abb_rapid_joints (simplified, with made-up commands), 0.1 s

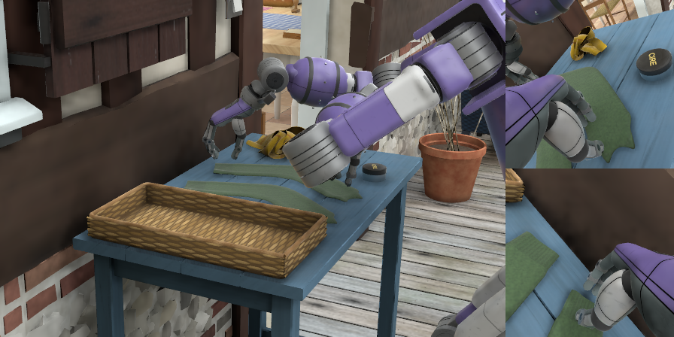R joints 79 16 -46 71 34 -63 15, 664 -58 830, 3 1 -100, 93 37 3, 30, tips 15 24 124, 21 69 125, 4 69 125, -12 70 122. L joints 80 34 -87 135 20 -80 63, 356 -24 830, 3 -2 -100, -82 58 -3, 30, tips 15 -25 124, 21 -69 125, 4 -69 125, -12 -70 122. Torso joints 404. Base. Camera -189 1675 1450, 39 -86 -32, -91 -41 1
T_ROB_R: MoveAbsJ [79.0,16.1,-46.0,70.7,34.4,-63.0,14.6], v10, fine, tool0;
T_ROB_R: g_MoveTo 29.7;
T_ROB_R: Set_thumb [15.0,24.4,124.1];
T_ROB_R: Set_index [20.9,68.9,125.4];
T_ROB_R: Set_middle [4.1,69.2,125.4];
T_ROB_R: Set_ring [-12.4,69.6,121.7];
T_ROB_L: MoveAbsJ [80.1,33.5,-87.3,134.5,19.8,-79.8,62.9], v10, fine, tool0;
T_ROB_L: g_MoveTo 29.7;
T_ROB_L: Set_thumb [15.2,-24.5,124.1];
T_ROB_L: Set_index [20.9,-69.2,125.4];
T_ROB_L: Set_middle [4.2,-69.2,125.3];
T_ROB_L: Set_ring [-12.4,-69.8,121.7];
Set_torso [404.5];
Set_base [0.0,0.0,0.0];

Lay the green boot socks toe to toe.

T_ROB_R: MoveAbsJ [77.8,15.5,-46.3,68.8,33.6,-60.6,14.2], v100, fine, tool0;
T_ROB_R: g_MoveTo 30.2;
T_ROB_R: Set_thumb [15.1,23.6,124.5];
T_ROB_R: Set_index [20.9,68.4,125.6];
T_ROB_R: Set_middle [4.1,69.1,125.4];
T_ROB_R: Set_ring [-12.5,69.6,121.8];
T_ROB_L: MoveAbsJ [78.2,33.7,-88.4,132.6,17.2,-77.6,62.6], v100, fine, tool0;
T_ROB_L: Set_thumb [15.3,-23.7,124.5];
T_ROB_L: Set_index [20.9,-69.2,124.6];
T_ROB_L: Set_middle [4.1,-68.5,125.4];
T_ROB_L: Set_ring [-12.4,-69.7,121.7];
